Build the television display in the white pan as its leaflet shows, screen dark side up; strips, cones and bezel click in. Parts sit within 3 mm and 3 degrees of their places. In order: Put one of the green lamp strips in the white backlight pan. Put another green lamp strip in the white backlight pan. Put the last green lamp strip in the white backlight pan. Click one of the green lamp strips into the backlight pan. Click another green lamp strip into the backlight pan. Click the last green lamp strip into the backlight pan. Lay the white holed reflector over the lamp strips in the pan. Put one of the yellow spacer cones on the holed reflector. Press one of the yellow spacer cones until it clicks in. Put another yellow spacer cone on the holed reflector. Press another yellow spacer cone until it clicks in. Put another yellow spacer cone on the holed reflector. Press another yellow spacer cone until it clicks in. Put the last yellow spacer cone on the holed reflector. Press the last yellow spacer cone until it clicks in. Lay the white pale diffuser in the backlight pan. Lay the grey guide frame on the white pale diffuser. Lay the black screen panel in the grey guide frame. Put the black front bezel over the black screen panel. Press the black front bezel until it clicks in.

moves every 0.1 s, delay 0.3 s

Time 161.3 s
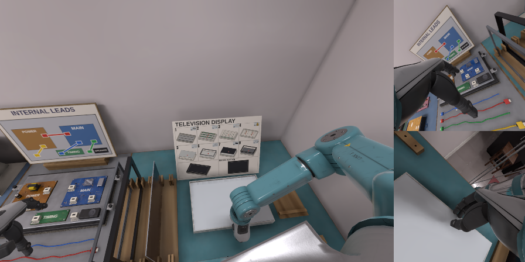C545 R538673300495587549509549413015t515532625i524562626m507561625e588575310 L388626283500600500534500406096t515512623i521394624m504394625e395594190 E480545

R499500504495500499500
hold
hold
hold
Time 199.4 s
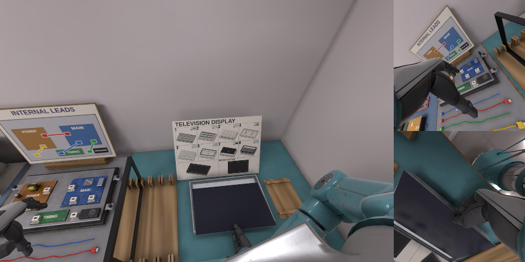C545 R538674294491535593502594465000t514543624i521554626m505555626e587596292 L388626283500600500534500406096t515512623i521394624m504394625e395594190 E480545

Rt501499500i501501500m500501500
Rt500498500i500502500m499501500
Rt500498500i500502500m499502500
Rt501494500i500507500m500505499
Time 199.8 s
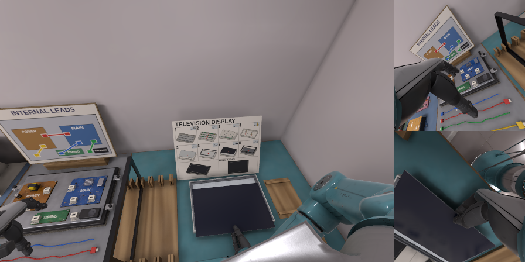C545 R538677293491537592502593463000t514542624i521555627m505556626e586597291 L388626283500600500534500406096t515512623i521394624m504394625e395594190 E480545

Rt501492500i501506499m501507499
Ri502504499m501504499
Ri502500499m501500500
R500500499i502499500
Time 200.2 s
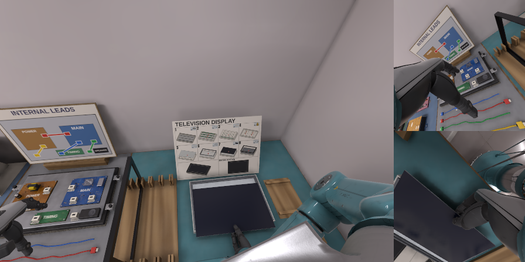C545 R538677293491537592502593463008t514537624i521560627m505560626e587596291 L388626283500600500534500406096t515512623i521394624m504394625e395594190 E480545

R500500494495500499500i501499500
R501498490490499498500
R501492494486499497500e505487514
R500488499483500497500
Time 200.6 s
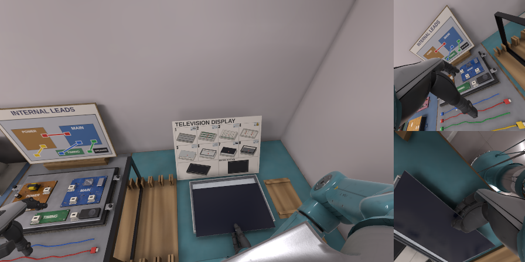C545 R538677292491538592503592462015t515532624i523562626m506562626e587596291 L388626283500600500534500406096t515512623i521394624m504394625e395594190 E480545

R500490506483500498500
R499494510486500499500
R498497513488500499500
R498498514489500499500
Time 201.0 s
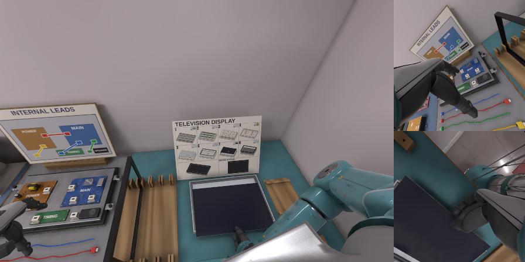C545 R538674290492558581506581442014t515532624i523561626m506561626e589591296 L388626283500600500534500406096t515512623i521394624m504394625e395594190 E480545

R498498514488500498500
R498498513487500498500m501499499
R499498512486500499500i501500499
R499498511486500499500
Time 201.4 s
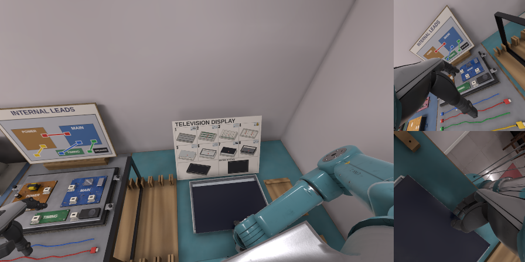C545 R538673295493572569508569428015t515532624i523562626m506562626e591584302 L388625283500600500534500406096t515512623i521394624m504394625e395594190 E480545

R499498511488500498500m500498499
R499499510490500498500
R499500510491500499500i499500501m499499500
R499501510491500499500
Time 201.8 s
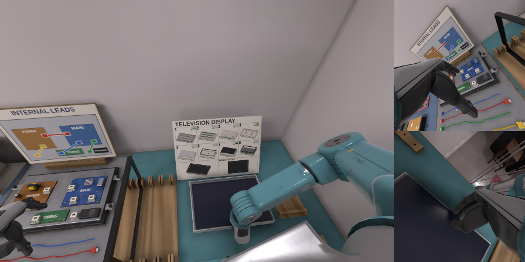C545 R537673299494585553509553416015t515532624i524561625m507562625e590578307 L388625283500600500534500406096t515512623i521394624m504394625e395594190 E480545

R499502510491500499500m500501500
R499501508491500499500m500501500
R499500504
R500500501
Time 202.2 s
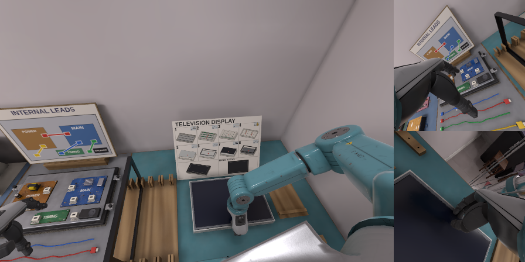C545 R537673303496592540510540409014t515532624i524562626m506561625e588575310 L388625283500600500534500406096t515512623i521394624m504394625e395594190 E480545

hold
hold
R500489500t500497500i500503499m500503500
R500477500500501500500t500491500i500509499m500509500
R498466501499505501500t501491500i500510500m500509500e511480504
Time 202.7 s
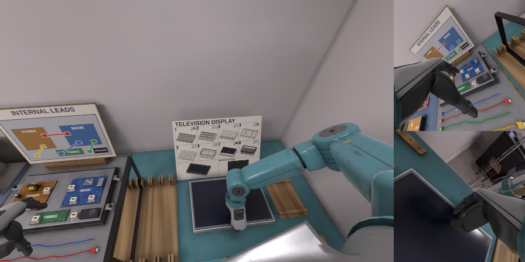C545 R537673304496594534510534407015t515532624i523561626m506561625e587574312 L388625283500600500534500406096t515512623i521394624m504394625e395594190 E480545

R495459501497509501500
R490457503496517502500
R487458504494525502500t500499500
R486460505493528503500
